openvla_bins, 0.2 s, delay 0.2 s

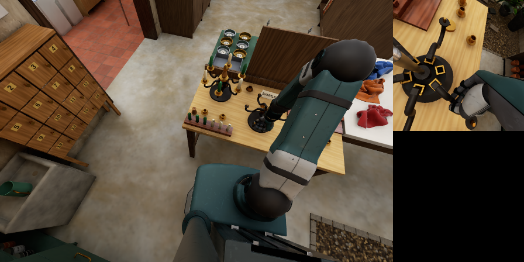R 355 -41 900, -43 -3 90, 56 78 29, 7, tips 15 34 124, 24 56 126, 7 56 125. Base. Camera 886, 0 -43 -90

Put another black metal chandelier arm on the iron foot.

128 125 121 129 128 128 71 128 125 128 128 135 127 128 133 128 128 128 128
